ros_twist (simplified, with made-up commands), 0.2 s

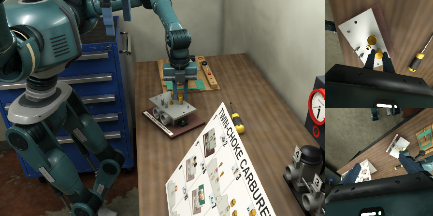R 390 -148 411, 0 0 -100, 0 100 0, 110. L 516 13 104, 0 1 -100, 97 23 0, 22. Base. Camera 738 -925 674, -25 80 -54, 96 26 -5

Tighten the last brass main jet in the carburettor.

right_twist: {linear: {x: 0.000, y: 0.000, z: 0.000}, angular: {x: 0.00, y: 0.00, z: 0.00}}
right_gripper: {position: 0.110}
left_twist: {linear: {x: 0.000, y: 0.000, z: 0.000}, angular: {x: 0.00, y: 0.00, z: -0.16}}
left_gripper: {position: 0.016}
cmd_vel: {linear: {x: 0.000, y: 0.000}, angular: {z: 0.00}}
